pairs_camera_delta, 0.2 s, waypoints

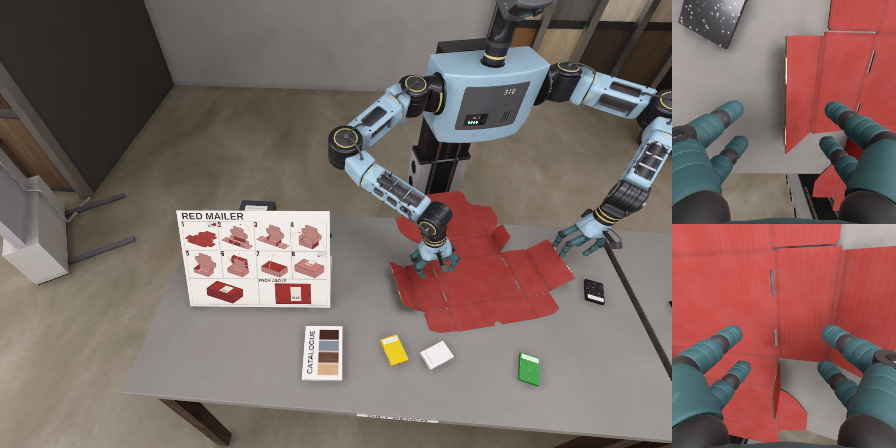R 290 124 1067, 20 62 76, -97 24 6, 68, tips 19 -44 129, 19 40 128, -19 40 128, -19 -41 128. L 716 74 1105, -18 67 72, -97 -1 -24, 70, tips 19 43 130, 19 -43 129, -19 -43 129, -19 43 129. Base. Camera 986, -1 -66 -75

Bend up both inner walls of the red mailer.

R: position x=+18 y=-2 z=-1 rotation rx=-0.6 ry=-2.7 rz=+2.3 grip=+4 thumb thumb_x=+0 thumb_y=+0 thumb_z=+1 index index_x=+0 index_y=+4 index_z=+2 middle middle_x=+0 middle_y=+4 middle_z=+2 ring ring_x=+0 ring_y=-3 ring_z=+2 | L: position x=-56 y=+7 z=-7 rotation rx=+0.4 ry=+2.4 rz=-2.1 grip=+2 thumb thumb_x=+0 thumb_y=+0 thumb_z=+1 index index_x=+0 index_y=-1 index_z=+2 middle middle_x=+0 middle_y=-1 middle_z=+2 ring ring_x=+0 ring_y=+1 ring_z=+2 | base forward=+0 left=+0 turn_left=+0.0
